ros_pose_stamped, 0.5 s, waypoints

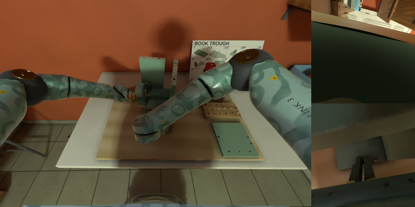R 428 11 64, 53 -8 -85, -16 -99 -1, 6. L 493 -39 181, -16 -99 0, -1 1 100, 15. Base. Head 0 50. Camera 148 0 555, 64 0 -77, 0 -100 0
right_pose: {position: {x: 0.4283, y: 0.0114, z: 0.0645}, orientation: {x: 0.958, y: -0.079, z: 0.276, w: 0.018}}
right_gripper: {position: 0.0062}
left_pose: {position: {x: 0.4935, y: -0.0389, z: 0.1806}, orientation: {x: 0.703, y: -0.060, z: -0.051, w: 0.707}}
left_gripper: {position: 0.0146}
base: {forward: 0.0000, left: 0.0000, turn_left: 0.000}
head: {pan: 0.003, tilt: 0.872}

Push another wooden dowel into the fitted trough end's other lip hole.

right_pose: {position: {x: 0.4288, y: 0.0105, z: 0.0630}, orientation: {x: 0.958, y: -0.079, z: 0.276, w: 0.019}}
right_gripper: {position: 0.0212}
left_pose: {position: {x: 0.4937, y: -0.0387, z: 0.1803}, orientation: {x: 0.700, y: -0.067, z: -0.044, w: 0.710}}
left_gripper: {position: 0.0005}
base: {forward: 0.0001, left: -0.0001, turn_left: 0.000}
